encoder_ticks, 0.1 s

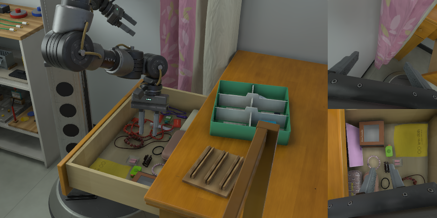R joints -21 31 -40 104 22 -87 -49, 172 -343 772, -10 -35 -93, -96 27 0, 32. L joints -58 30 -17 104 23 5 -158, 129 363 839, 77 -4 -64, -6 -100 -2, 110. Torso joints 938. Base. Camera 149 -1378 1526, 6 84 -54, 100 -7 0
1813,2403,1597,3233,2295,1059,1491,32,1390,2389,1859,3226,2310,2099,252,110,938,0,0,2048

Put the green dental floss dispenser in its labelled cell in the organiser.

1784,2356,1656,3125,2298,1135,1499,32,1391,2389,1859,3225,2310,2099,252,110,938,0,0,2048
